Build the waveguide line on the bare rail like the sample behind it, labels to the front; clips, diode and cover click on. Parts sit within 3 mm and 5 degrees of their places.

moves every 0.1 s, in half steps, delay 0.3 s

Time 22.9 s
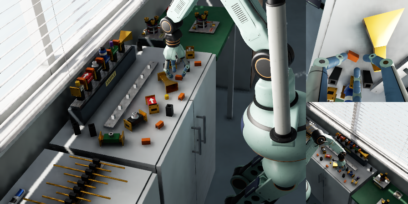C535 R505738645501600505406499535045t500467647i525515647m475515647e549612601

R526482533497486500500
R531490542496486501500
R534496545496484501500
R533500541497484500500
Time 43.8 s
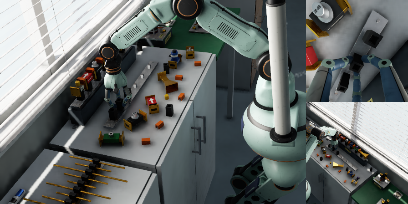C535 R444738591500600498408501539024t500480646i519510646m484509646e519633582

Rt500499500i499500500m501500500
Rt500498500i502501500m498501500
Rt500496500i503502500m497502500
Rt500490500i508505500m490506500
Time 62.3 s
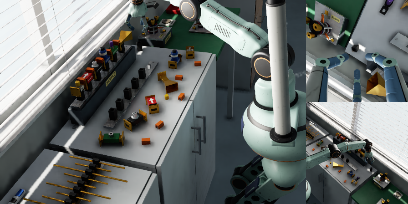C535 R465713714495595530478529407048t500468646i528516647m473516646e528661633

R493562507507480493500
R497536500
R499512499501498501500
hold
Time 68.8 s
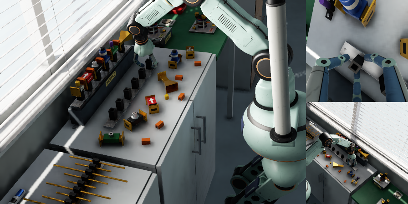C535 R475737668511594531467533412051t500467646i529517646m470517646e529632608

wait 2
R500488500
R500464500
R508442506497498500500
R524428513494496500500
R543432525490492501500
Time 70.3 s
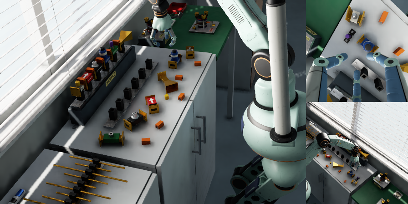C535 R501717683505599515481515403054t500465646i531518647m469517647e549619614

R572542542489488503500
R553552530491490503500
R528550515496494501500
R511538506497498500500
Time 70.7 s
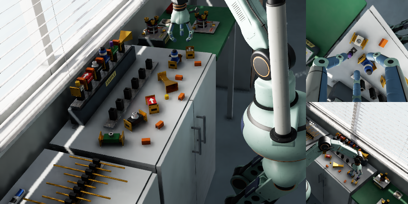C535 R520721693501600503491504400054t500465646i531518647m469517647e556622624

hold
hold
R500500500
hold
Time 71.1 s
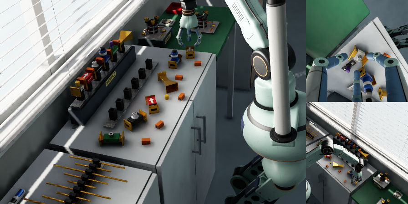C535 R526731697500600499495499400054t500465646i531518647m469517647e556625628

R500510497t500505500i495497500m505498500
R500524494
R500536494m505497500
R500540497t500505500i495497500m505497500
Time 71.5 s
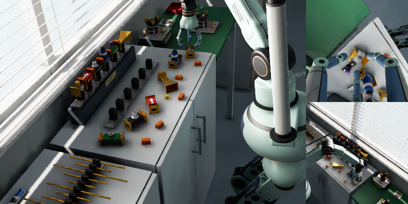C535 R526732697500600500495500400053t500466646i530517647m470517647e556626628

R500536500t500504500i495497500m505497500
R500526500t500499500i495497500m505497500
R500516500t500501500i499499500m501499500
Rt500504499i494497498m506497498
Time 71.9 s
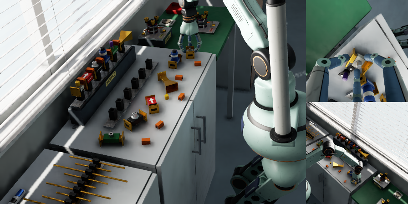C535 R526740696500600500495500400040t500472647i524514647m476514647e554629631

Rt500509497i490495495m510495495
Rt500510497i486493494m514493494
Rt500509497
hold
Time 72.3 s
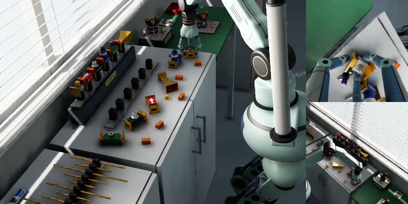C535 R526742696500600500495500400036t500474646i523512646m477512646e554629631

R500486500
R499462499500502500500
R495438491500506500500
R485420478500514500500
R473414462500528500500
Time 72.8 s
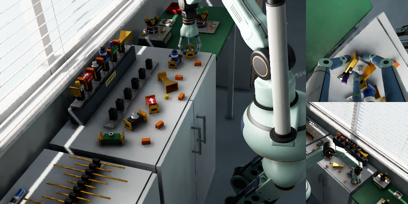C535 R526738696500600500494500400035t500475646i522512646m477512646e555628630

R459426445500544500500
R450442432500558500500
R445456425499566499500
R444468421499570499500
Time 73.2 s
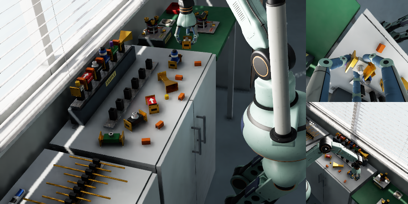C535 R520721688500600500473500404035t500475646i523512646m477512646e556619620

R441476418500572500500
R440480416499574501500i487495495m513495495
R440482416497574500500
R440486416497574500500
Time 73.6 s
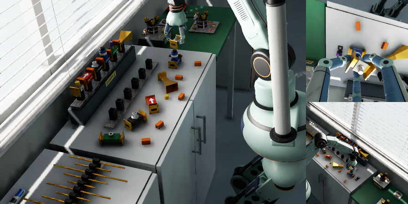C535 R508714670500600501428501430035t500475646i522512646m477512646e554612608

R440490416500572500500
R439492415500574500500
R439494415499574501500
R439494415499574501500
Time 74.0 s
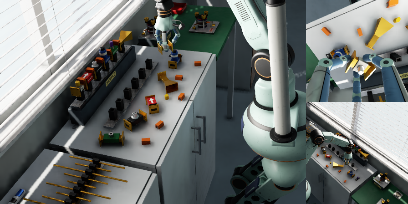C535 R495711652500600501402501479035t500475646i522512646m477512646e552610599

R440496416499574501500
R440498416499574501500
R439498415499574501500
R440500416500572500500
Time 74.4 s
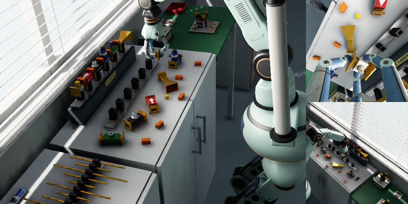C535 R481710633500600501406500534035t500475646i522512646m477512646e548610593

R439502415500572500500
R440504413499574501500i486496495m514495495
R440504416499574501500
R441506418499572501500
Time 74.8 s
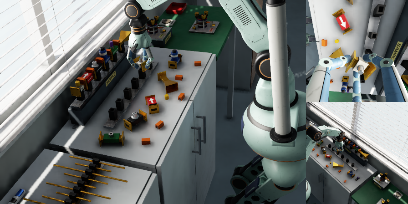C535 R468710614501600501438500579035t500475646i522512646m477512646e542612588

R441510418500572500500
R440512416500570500500
R439516415499568501500
R444524421499556501500
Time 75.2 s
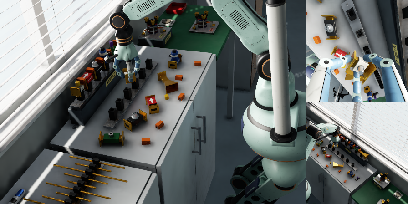C535 R454711595501600501489499599035t500476646i522513646m477513647e533617582

R447534426500540500500
R459542442501526501500
R477544467500512503500
R490532487m515496494
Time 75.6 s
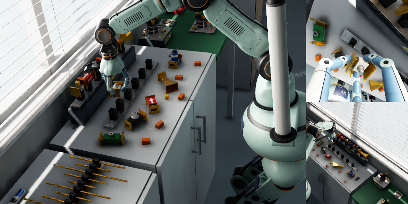C535 R442717577501600500531500595035t500476646i522513646m477513647e523626575

R497516497
R500502500500500500500
hold
hold
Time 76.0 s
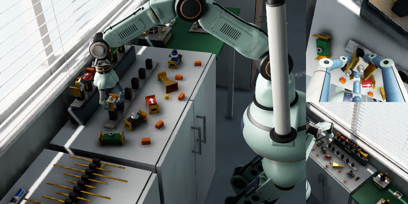C535 R438724572500600500536500593035t500476646i522513647m478513647e519631573

R500504500503500500500
R497508500504500502500
R496510498504500502500
R497510500
R500512500
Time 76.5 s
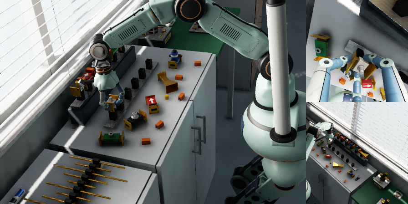C535 R438725572500600502536498593035t500476646i522513647m478513647e519631573

R500512500
R500512500
R500514500
R500514500
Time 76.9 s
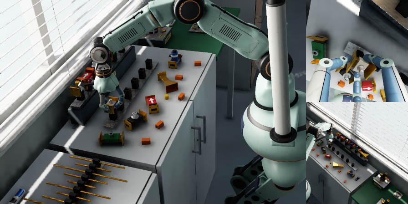C535 R438728572499600503536498593035t500476646i522513647m478513647e518632573

R500510500
R500506500
hold
Rt500506498i486496495m514496495
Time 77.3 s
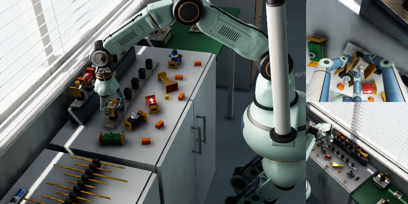C535 R438731572499600503536498593035t500476646i522513647m478513647e517633573

hold
Rt500504498i489497496m510497496
Rt500501500i496499499m504499499
Rt500499500i501500500m499500500
Rt500497500i503502500m497501500
Rt500495500i504503500m496503500
Rt500492500i506504500m494504500
hold
Ri503502500
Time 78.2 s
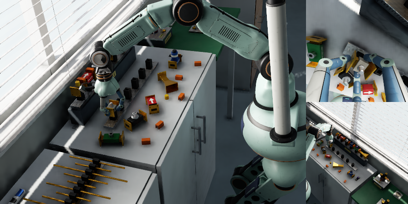C535 R438731572499600503536498593039t500474646i525514647m476514647e517634573

Rm499500500
hold
R500496500t500500501
R500476500
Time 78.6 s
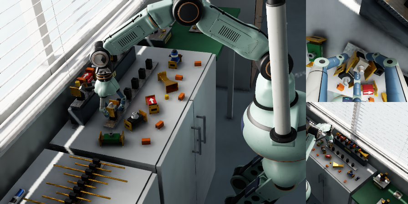C535 R438731572499600503536498593052t500466646i530517647m470517647e517634573

R503452500500496500500
R514442506500474500500
R528446515500450497500
R545460524500428497500
R556474530497412497500
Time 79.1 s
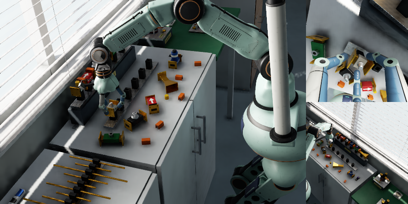C535 R438724573499600503532498595052t500466647i530517647m470517647e520629573

R561484533497404497500
R564494533499402499500
R563502531499404499500
R563508531500404497500
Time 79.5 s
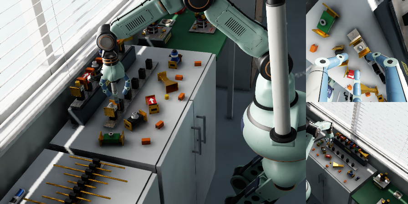C535 R449716578499600502474498597052t500466647i530517647m470517647e530619576

R560518531500404497500
R557528528499402499500
R547540524499406499500
R535552517499414499500
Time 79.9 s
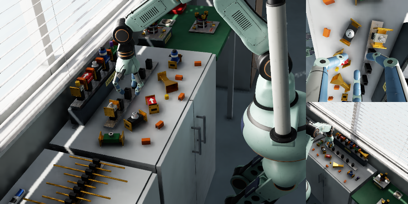C535 R463717585499600501416499554052t500466647i530517647m470517647e539613579

R520556509499438499500
R510550505500464500500
R503530503500484500500
hold
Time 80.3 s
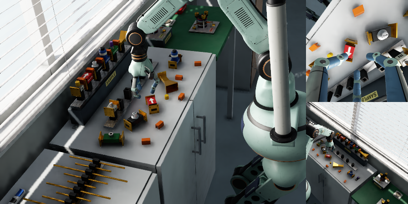C535 R472727590500600500400500491052t500466647i530517647m470517647e539613581

hold
hold
Rt500481500i486492501m514492501
hold
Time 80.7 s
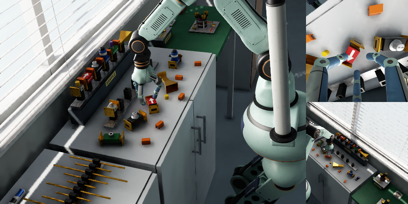C535 R473733590500600500402500480052t500466647i530517647m470517647e538614581

Ri485492499m514492499
Ri491495498m508495498
hold
Rm502499500
hold
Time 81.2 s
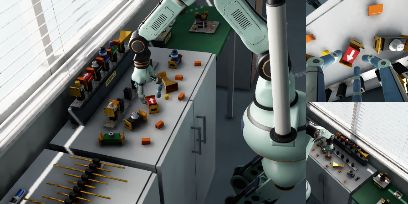C535 R473733590500600500402500480044t500448647i516510647m484509647e538614581

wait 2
R500514497t500505500i496497500m505497500
R500526497
R499532499m505497500
R500530500t500505500i496498500m505497500
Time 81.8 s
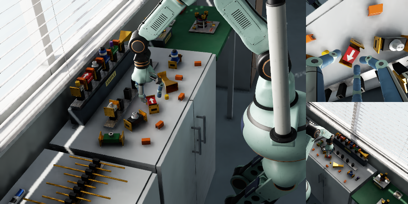C535 R472733590500600500402500480040t500448647i513508646m486508647e537614581

R501524499t500505500i496498500m505497500
R500514500t500505499i496498500m505497499
R500508500t500505500i495497500m504498499
Rt500504499i495497497m506497496
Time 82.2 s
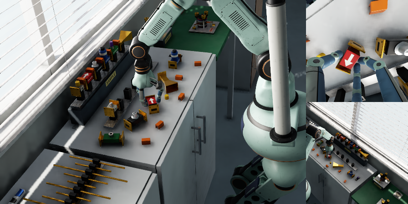C535 R473740590500600500402500480028t500454647i509505647m492504647e534617582

Rt500511498i487493491m514492491
Rt500518496i480489484m521488484
Rt500519495i480489484m522488483
R500496500t500519495i479489484m522487483
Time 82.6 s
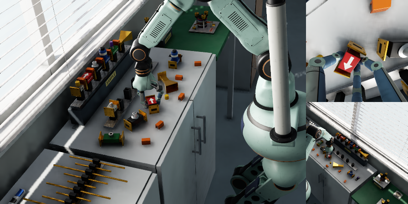C535 R473741590500600500402500480021t500458646i506503646m495503647e533618582

R500474500i480489485
R496448501500504500500
R480428502500518500500
R462422506500534500500
R432438509501544499500
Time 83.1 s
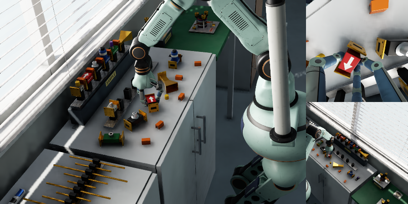C535 R472736590500600500402500481020t500458646i506503646m495503646e536615581

R409464512501548499500
R398484514500548500500
R401494514500546500500
R426504509500530500500
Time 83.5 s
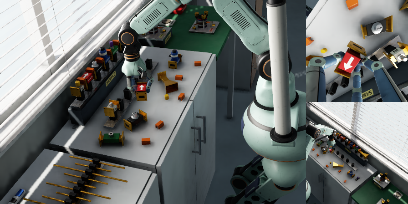C535 R458723592500600500401500512020t500458646i506503646m495503646e533618581

R453510506501514501500
R476508504500506503500
hold
hold
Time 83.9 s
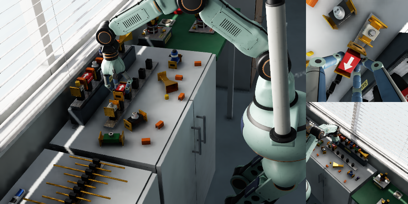C535 R442723594501600500406501535020t500458646i506503646m495503646e521630583

hold
R497502494500500497500
R495506489499500496500
R495510489
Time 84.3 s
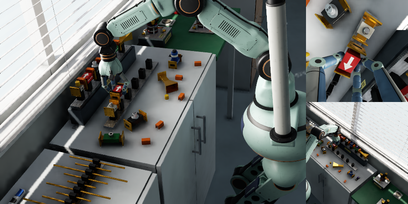C535 R441724594500600500407500536020t500458646i506503646m495503646e521630583

R497510494499500499500
R501510499
R500510500
R500512500
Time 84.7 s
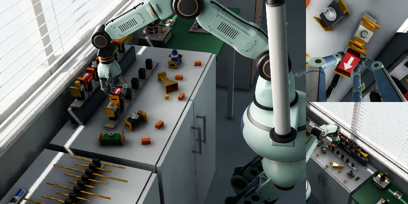C535 R440726592502600499407502536020t500458646i506503646m495503646e519632582

R500512500
R501512501
R501510501
R500506500
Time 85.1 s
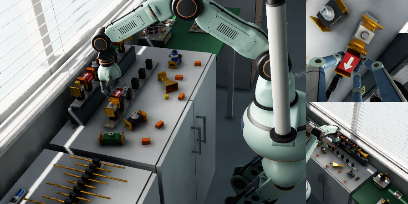C535 R440729592502600499407502536020t500458646i506503646m495503646e518634582

hold
hold
R501502499t500486500i504503500m496503500
Rt500483500
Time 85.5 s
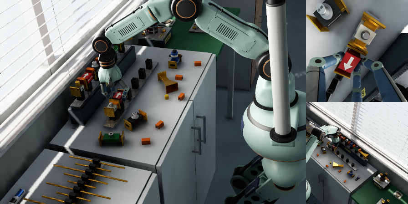C535 R440730592502600499407502536020t500458646i506503646m495503646e517634582

Rt500482500i504503500m496503500
Ri506504501m495503500
Rt500502500m495503500
Rt500507500m495503501
hold
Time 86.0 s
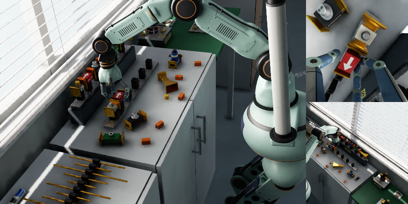C535 R440731592502600499407503536036t500442646i509505646m492505646e517634582

hold
hold
hold
R500476500
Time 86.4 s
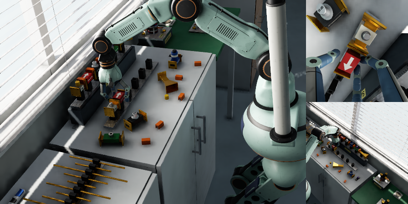C535 R440731592502600499407503536040t500447646i514508646m487508647e517634582

R500454500
R505448490500496500500
R513454476500488500500
R527462450500466500500
